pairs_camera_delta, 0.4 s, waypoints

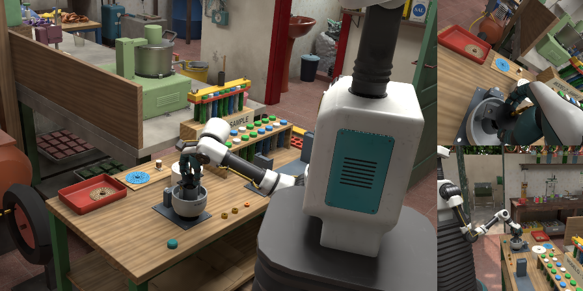R -88 100 1469, -7 89 44, -52 -41 75, 44, tips 15 16 125, 24 76 125, 7 75 125, -10 42 56, -22 42 51. Base. Camera 881, 6 -90 -43

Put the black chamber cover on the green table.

position x=+10 y=-37 z=+47 rotation rx=+0.1 ry=+0.1 rz=+0.0 grip=-15 thumb thumb_x=+1 thumb_y=+25 thumb_z=-6 index index_x=-2 index_y=-13 index_z=-3 middle middle_x=-1 middle_y=-13 middle_z=-4 ring ring_x=+0 ring_y=+0 ring_z=+0 little little_x=+1 little_y=+0 little_z=+0 | base forward=+0 left=+0 turn_left=+0.0
